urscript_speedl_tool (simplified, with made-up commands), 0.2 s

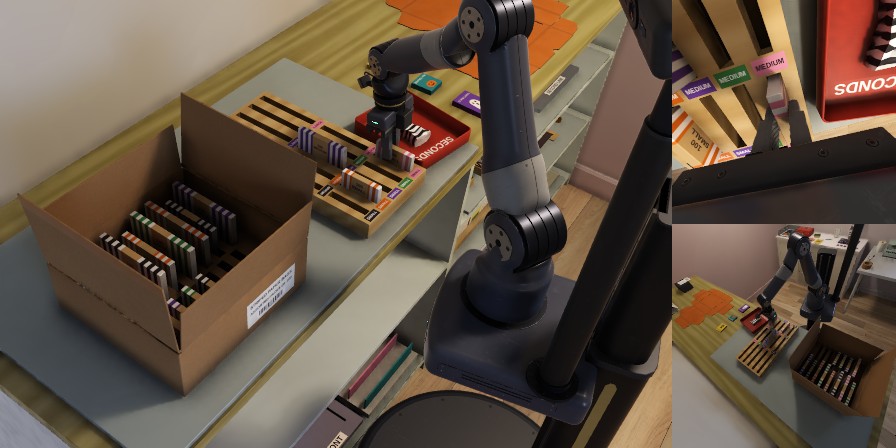R 182 1042 1298, 11 99 -4, 59 -3 81, 14. Base. Camera 1121, 4 70 71, 100 -6 0

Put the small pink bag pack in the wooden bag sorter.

speedl(in_tool([0.004, 0.000, 0.014, 0.00, 0.00, 0.00]), a=5)
rq_move(231)
set_base([0.000, 0.000, 0.00])
